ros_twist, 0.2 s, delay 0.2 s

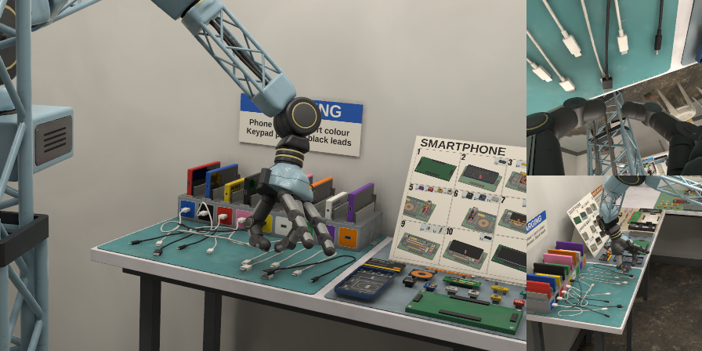R 469 -417 60, -42 10 -90, -62 -76 21, 18, tips 0 -22 158, 30 124 157, 0 19 160, -30 125 157. Camera -938 -542 495, 97 10 -20, 12 -99 5

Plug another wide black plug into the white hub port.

twist: {linear: {x: -0.003, y: -0.001, z: -0.044}, angular: {x: 0.06, y: 0.01, z: 0.03}}
gripper: {position: 0.018}
thumb: {thumb_x: 0.000, thumb_y: 0.000, thumb_z: 0.000}
index: {index_x: 0.000, index_y: 0.000, index_z: 0.000}
middle: {middle_x: 0.000, middle_y: 0.000, middle_z: 0.000}
ring: {ring_x: 0.000, ring_y: 0.000, ring_z: 0.000}
